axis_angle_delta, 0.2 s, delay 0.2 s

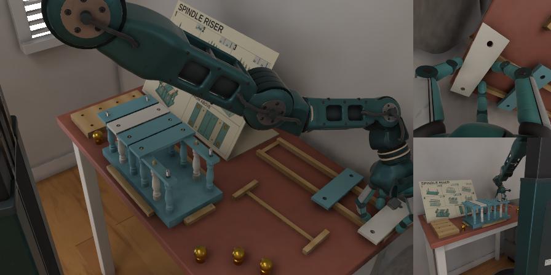R 636 -95 24, 0 0 -100, -38 92 0, 56, tips 0 -50 153, 25 15 153, -25 15 153. Base. Camera 53 -611 763, 25 74 -62, 95 -31 1

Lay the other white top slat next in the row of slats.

position: 0.0 0.0 0.0; gripper: 3.7; thumb: 0.0 1.1 -0.1; index: -0.2 -0.1 0.0; middle: 0.2 -0.1 0.0
base: 0.0 0.0 0.0
